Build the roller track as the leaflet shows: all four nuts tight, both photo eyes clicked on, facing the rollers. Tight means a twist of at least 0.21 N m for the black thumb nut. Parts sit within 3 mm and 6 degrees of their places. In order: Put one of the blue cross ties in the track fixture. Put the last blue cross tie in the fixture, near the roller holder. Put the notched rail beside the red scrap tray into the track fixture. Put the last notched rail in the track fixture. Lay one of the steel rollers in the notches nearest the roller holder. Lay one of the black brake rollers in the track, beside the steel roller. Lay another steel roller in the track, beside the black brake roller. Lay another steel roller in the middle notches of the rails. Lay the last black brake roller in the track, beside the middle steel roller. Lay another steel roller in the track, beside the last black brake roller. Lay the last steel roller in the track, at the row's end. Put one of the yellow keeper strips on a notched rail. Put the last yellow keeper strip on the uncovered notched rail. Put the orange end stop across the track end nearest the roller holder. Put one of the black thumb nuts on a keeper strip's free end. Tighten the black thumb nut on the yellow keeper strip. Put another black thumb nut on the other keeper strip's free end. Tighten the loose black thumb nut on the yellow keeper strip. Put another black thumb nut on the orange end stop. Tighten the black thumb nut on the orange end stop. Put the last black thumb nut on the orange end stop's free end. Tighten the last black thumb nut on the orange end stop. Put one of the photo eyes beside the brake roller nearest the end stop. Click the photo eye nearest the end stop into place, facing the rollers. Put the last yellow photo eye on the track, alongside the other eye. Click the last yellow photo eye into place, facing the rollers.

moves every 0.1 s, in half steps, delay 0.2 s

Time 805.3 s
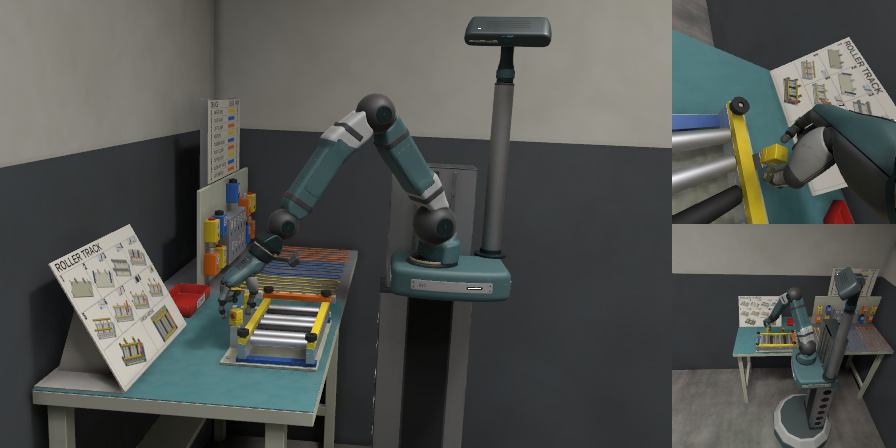C511 R446635648494599508414499449030t515516624i515578625m506544574e526517685

R499500504478532493500
R499500504478532493500
R501500506478532495500
R499500507477532497500
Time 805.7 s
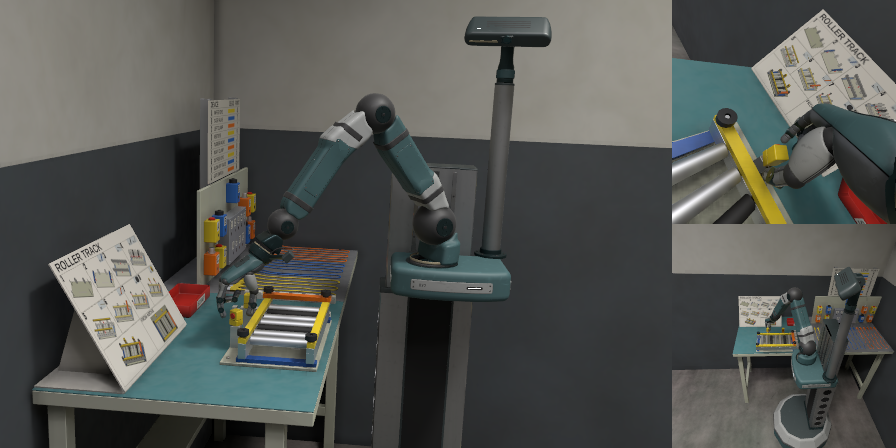C511 R446635648500600494405498470030t515516624i515578625m506544574e525517686

R501500506476530498500
R501502506474530500500
R502502504474530500500
R503502505473530502500
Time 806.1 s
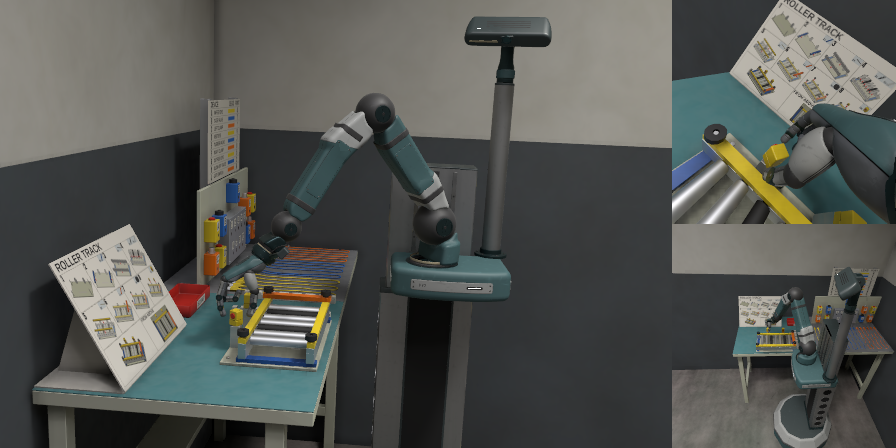C511 R446635649500597477400498492030t515516624i515578625m506544574e526516687

R503502505473528502500
R502502504476524501500
R500502503483518499500
R500500503490510500500
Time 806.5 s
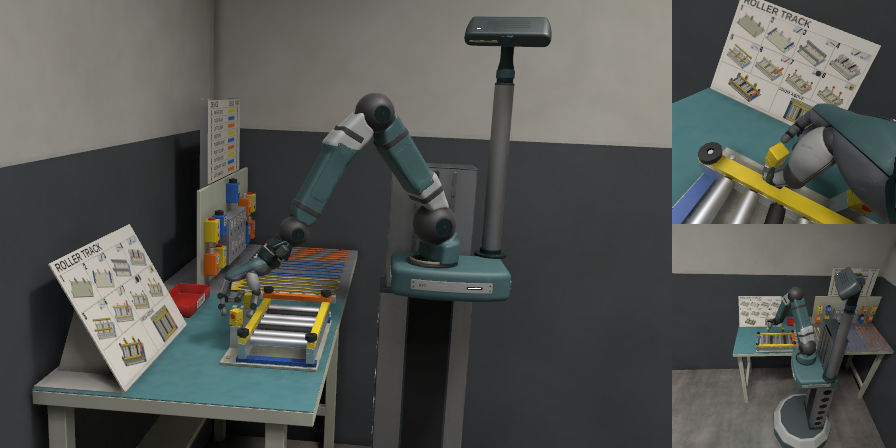C511 R447635649493591459401498513030t515516624i515578625m506544574e525516687

hold
hold
R500500500500500500500
hold
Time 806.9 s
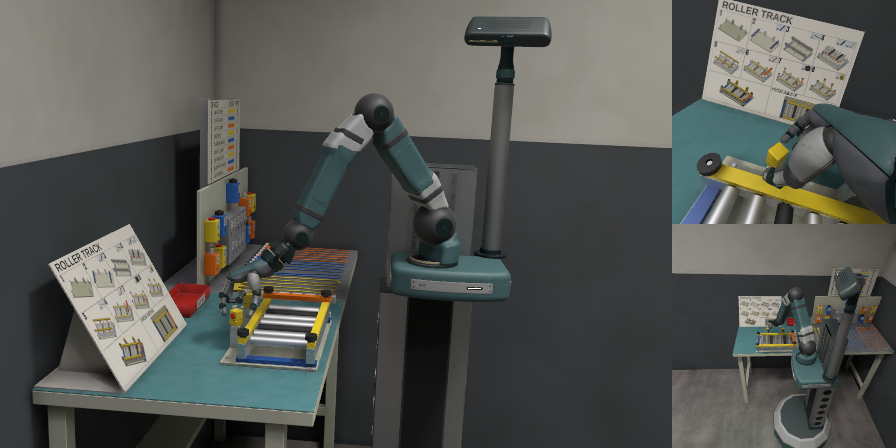C511 R447635649489587453402500522030t515516624i515578625m506544574e525517687

hold
Rt500505500i500495500
hold
Rt500505500i500495500
Rt500504500i500495500
Rt500504500i500495500
Rt500504500i500495500
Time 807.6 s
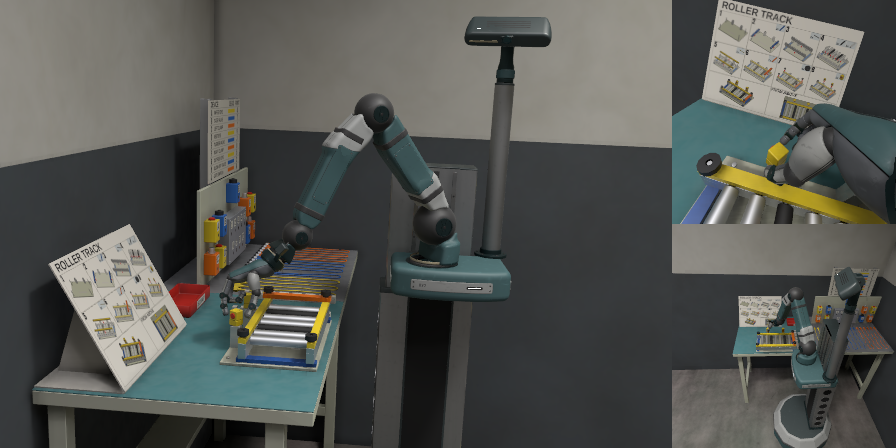C511 R447635649489587453402500522024t515520624i515573625m506544574e525517687

Rt500504500i500495500
Rt500504500i500495500
Rt500504500i500495500
Rt500505500i500499500
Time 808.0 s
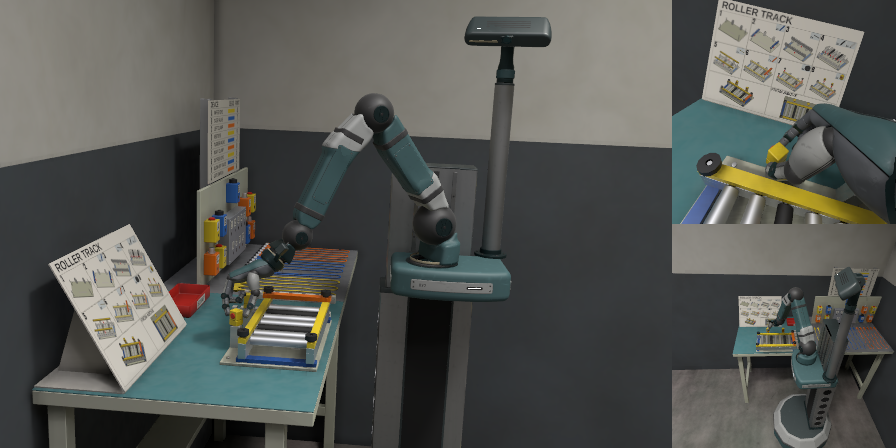C511 R447635649489587453402500522016t515524624i515567626m506544574e525517687

Rt500503499i500496499
Rt500508498i501490497m500500498
Rt501513496i502484495m500500497
Rt501515496i502484495m500500497
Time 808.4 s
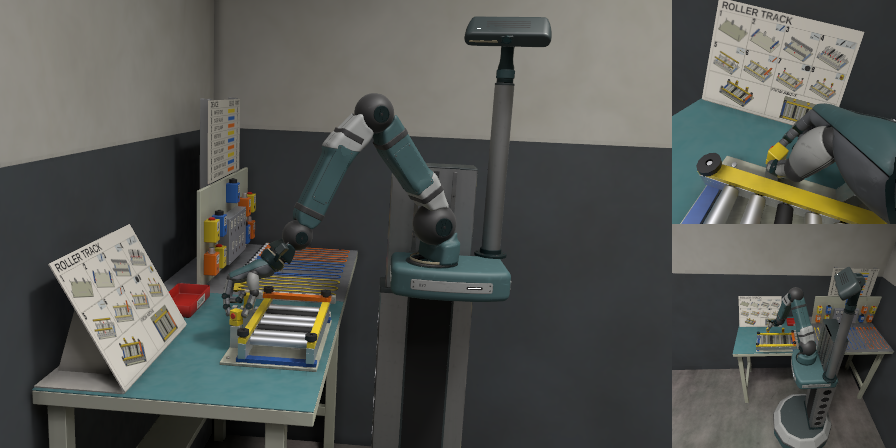C511 R447635649489587453402500522013t515527625i515566626m506544574e525517687

R500500500t502515496m500500497
Rm500500497
Rt502515496m500500497
Rm500500497
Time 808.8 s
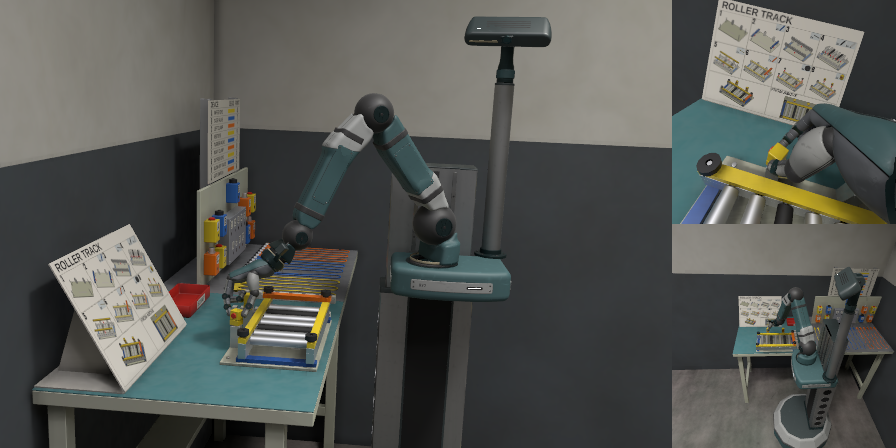C511 R447635649489587453402500522011t515528624i515563625m506544571e525517687

hold
Rm500500497
hold
Rm500500497
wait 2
R500500500504496501500m500501499
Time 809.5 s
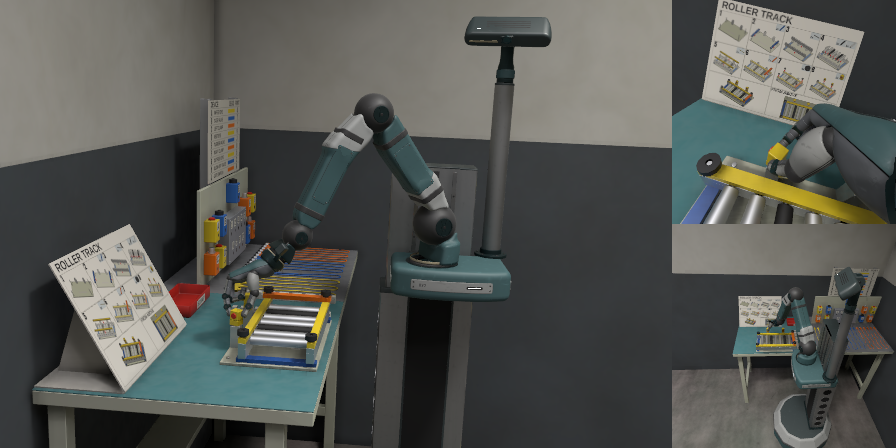C511 R446635649489587453402500522011t515528624i515563625m506544564e525517687

R498500499507492501500
R500498497513488500500
R500498497516484500500
R500498497517482501500
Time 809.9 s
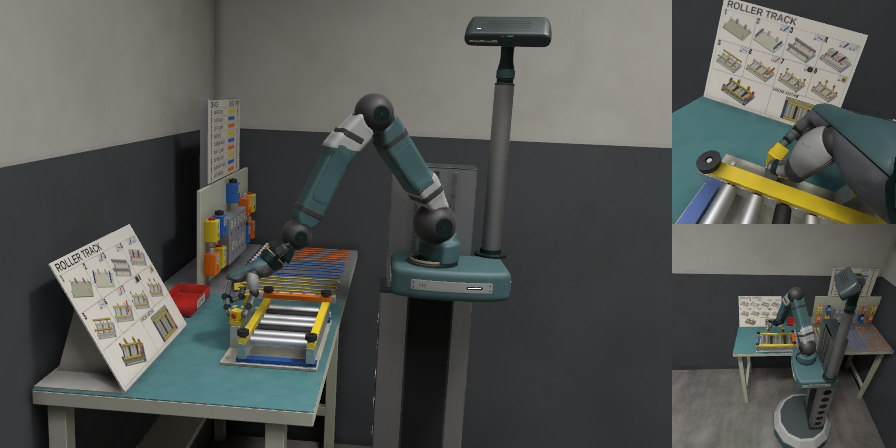C511 R446636649491589455402499518011t515528624i515563625m506545563e525517687

R498498496516482503500
R498498496516482503500
R500498497516482500500
R500496497516482500500
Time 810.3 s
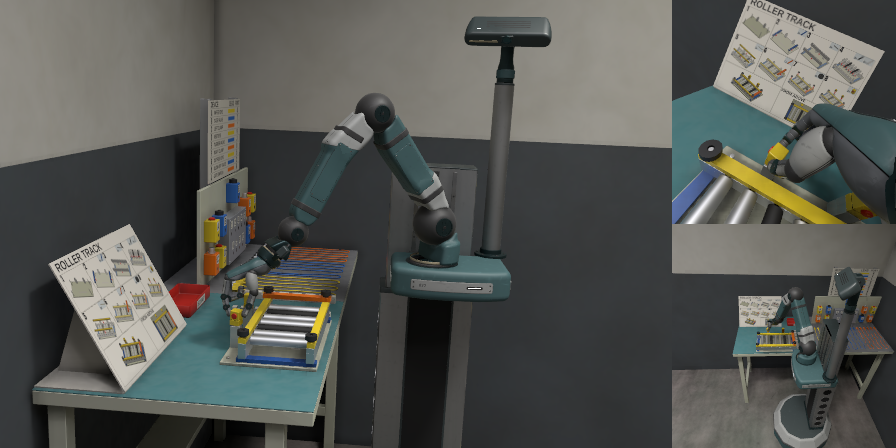C511 R446635649495594465400496506011t515528624i515563625m506545563e525516687

R500498497516482500500
R500498497514482501500
R500498497514482501500
R500498497514482501500
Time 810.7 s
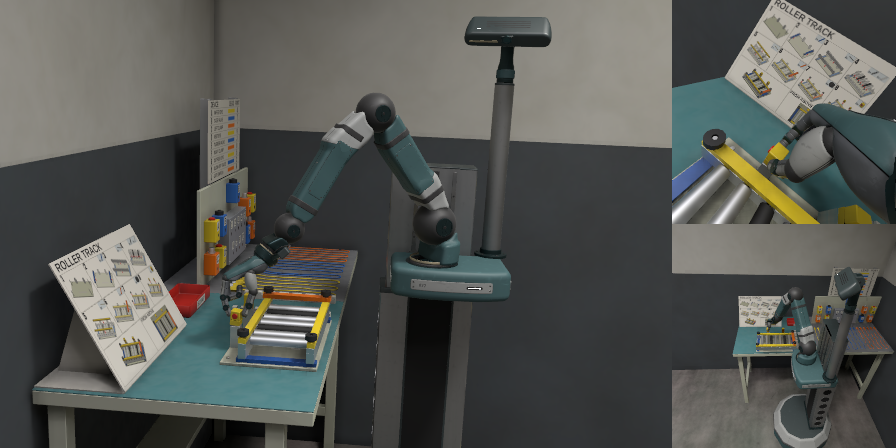C511 R446635649498597475400496493011t515528624i515563625m506545563e526516687

R500498497516482500500
R500498497516482500500
R500498497514480501500
R501498498514480501500
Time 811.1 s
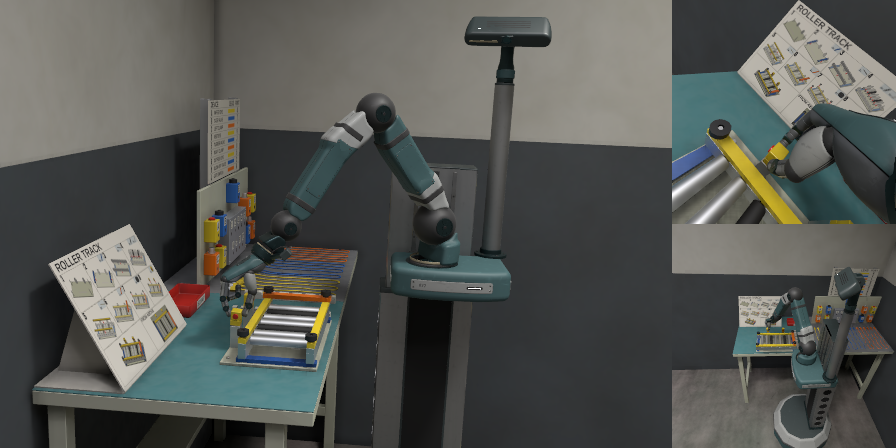C511 R446635648500599486402497480011t515528624i515563625m506545563e526516686

R500498500513480503500
R500498500513480503500
R501498498512480504500
R501498498513480506500
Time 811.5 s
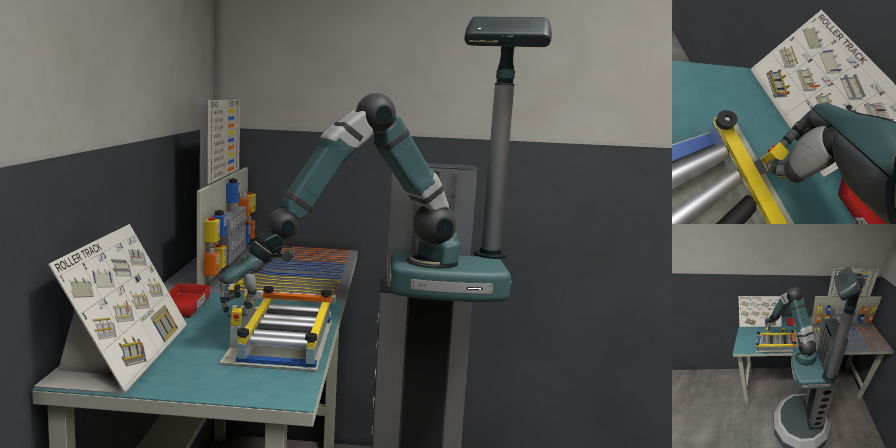C511 R446635648500600496406498466011t515529624i515563625m506545563e526516686

R503500500512480507500
R503500500511482509500
R503500500511482509500
R503500500511480509500
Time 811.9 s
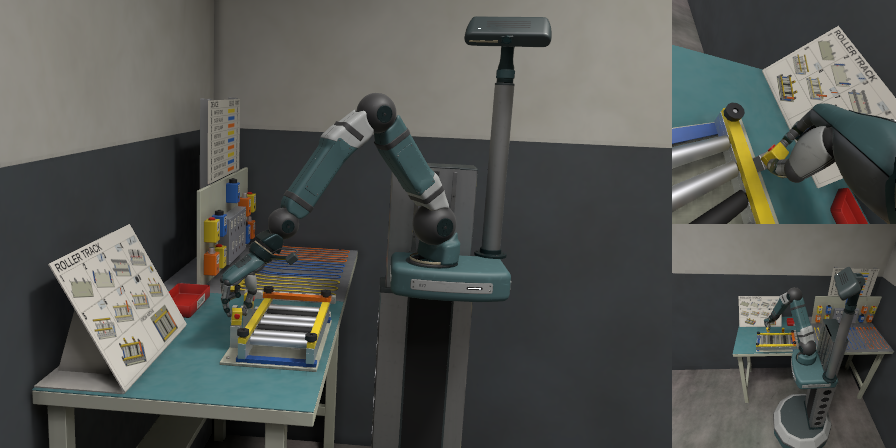C511 R447635648495600505412498453011t516529624i515563625m506545563e526516685

R503500500511480509500
R503500500511482509500
R503500500511482509500
R503502500512480510500
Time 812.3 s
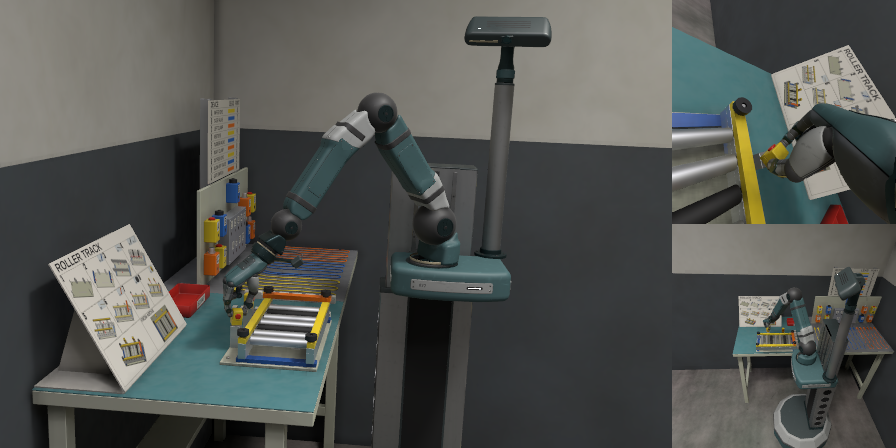C511 R447635648488599511419496442011t516529624i515563625m506545563e527516685

R503502500512480510500
R503502500512482510500
R500500500511482509500
R502502501514482508500
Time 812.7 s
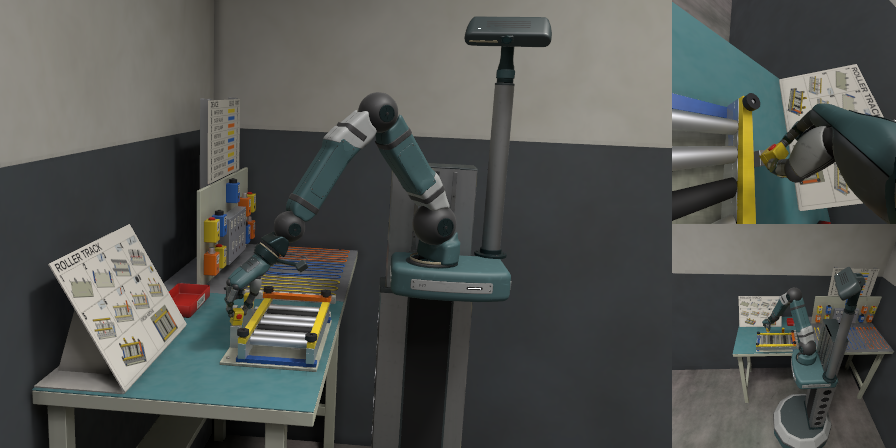C511 R447635648479596517427496431011t516529624i515563625m506545563e527516684

R503502500512482510500
R503502500512482510500
R502500501511484509500
R502500501508488506500
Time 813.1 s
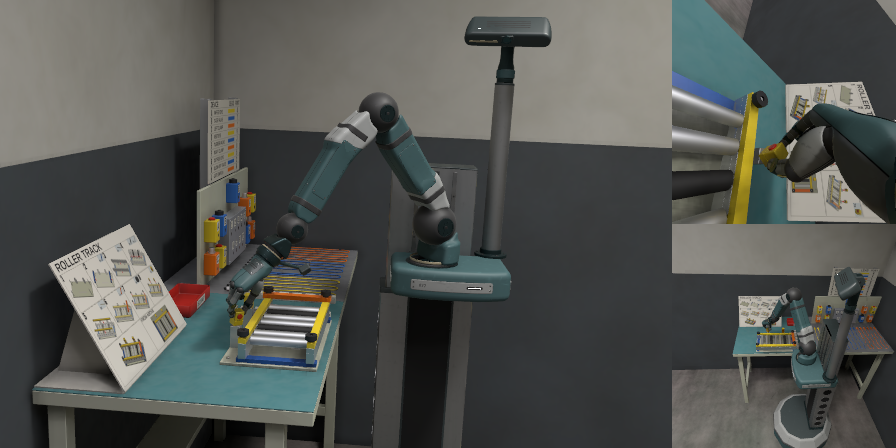C511 R447635648470593522437498422010t516529624i515563625m506545563e527516684

R502500501505494504500
hold
R499500502
hold
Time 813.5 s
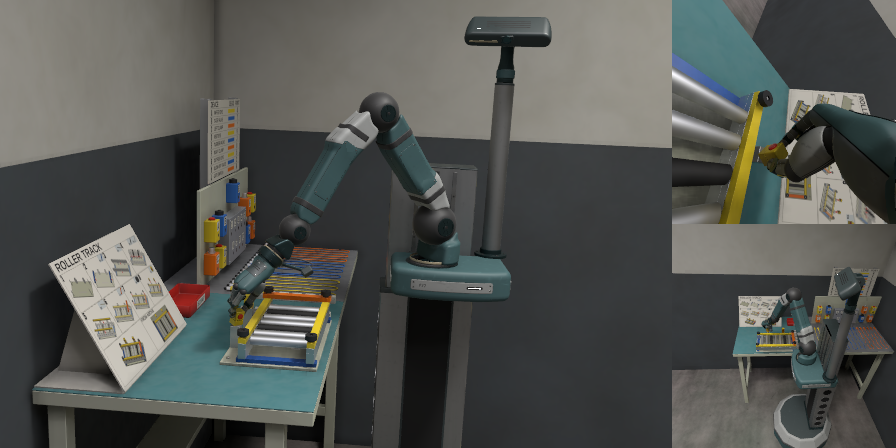C511 R448635648465590524443500418010t516529624i515563625m506545563e528516684

hold
hold
Rt500507498i501492498
Rt500499500i500499500
Rt500498500i500502500
